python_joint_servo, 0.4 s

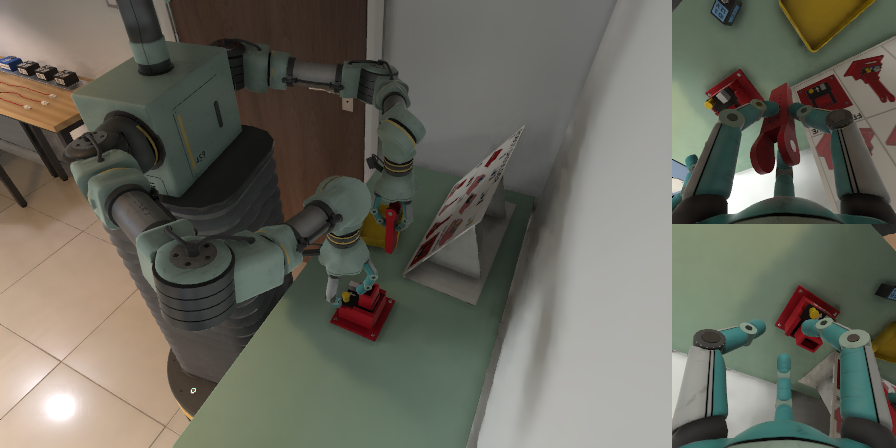R joints 95 35 -103 111 -118 95 144, 461 -149 167, 0 0 -100, 14 99 0, 47, tips 0 -32 147, 27 16 146, -27 16 146. L joints 82 21 -80 94 -139 120 113, 511 63 180, 0 0 -100, 14 99 0, 16, tips 0 15 146, 15 -7 147, -14 -7 147. Torso joints 411. Base. Camera 639 -656 860, -26 68 -69, 94 33 -3
right.servo_j([1.660, 0.618, -1.792, 1.931, -2.068, 1.661, 2.516])
right.gripper.move(0.047)
right.move_thumb(0.000, -0.032, 0.147)
right.move_index(0.027, 0.016, 0.146)
right.move_middle(-0.027, 0.016, 0.146)
left.servo_j([1.424, 0.359, -1.400, 1.633, -2.419, 2.090, 1.968])
left.gripper.move(0.016)
left.move_thumb(0.000, 0.015, 0.146)
left.move_index(0.015, -0.007, 0.147)
left.move_middle(-0.014, -0.007, 0.147)
torso.move(0.411)
base.move(0.000, 0.000, 0.000)

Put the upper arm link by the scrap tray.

right.servo_j([1.595, 0.443, -1.779, 1.754, -2.084, 1.638, 2.532])
right.gripper.move(0.048)
right.move_index(0.027, 0.015, 0.146)
right.move_middle(-0.027, 0.015, 0.146)
left.servo_j([1.373, 0.623, -1.410, 1.671, -2.389, 1.993, 1.799])
left.gripper.move(0.001)
left.move_thumb(0.000, 0.008, 0.143)
left.move_index(0.001, -0.003, 0.141)
left.move_middle(-0.002, -0.001, 0.140)
